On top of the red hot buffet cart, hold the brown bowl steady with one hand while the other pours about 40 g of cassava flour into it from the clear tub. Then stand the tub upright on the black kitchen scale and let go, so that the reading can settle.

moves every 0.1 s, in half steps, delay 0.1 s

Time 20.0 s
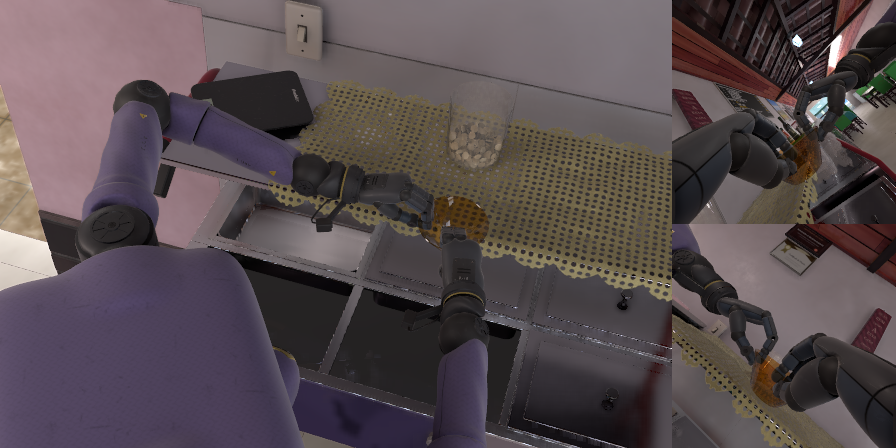C547 R554776493507564576506423564000t517537604i526549606m507549606e535757373 L543774507574566484437575518000t517466605i526454606m507454606e428738532

Lt500501500i500499500m500499500
Lt500503500i500497500m500497500
Lt500504500i500495500m500495500
Lt500510500i500489500m500489500
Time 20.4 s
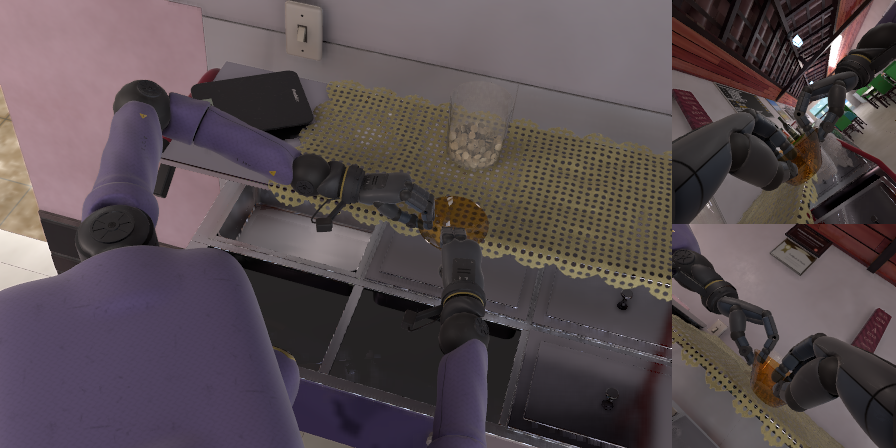C547 R554776493507564576506423564000t517537604i526549606m507549606e535757373 L543774507574566484437575518002t517469606i526452606m507452606e428738532

Lt500510499
Lt500510499
Lt499507499
Rt503520490m500490495 Lt500501500
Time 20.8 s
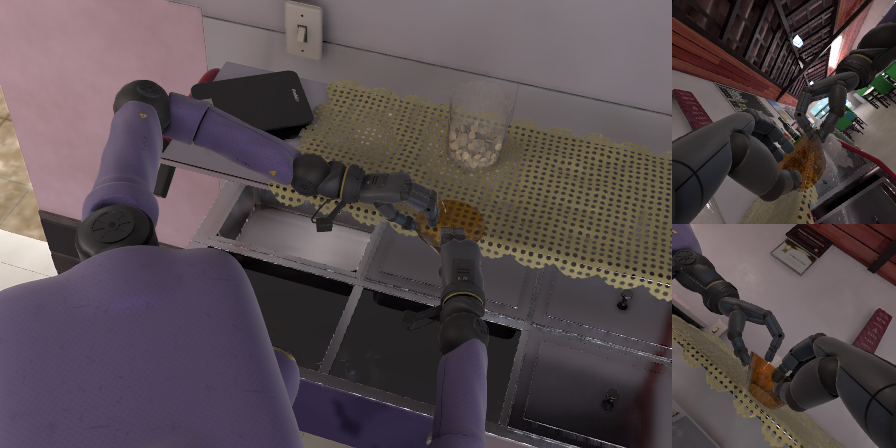C547 R554776493507564576506424564000t517537604i526549606m507549606e535757373 L543774507574565484437576518023t517481605i526442606m507442606e428738532

Lt500497501
hold
hold
hold
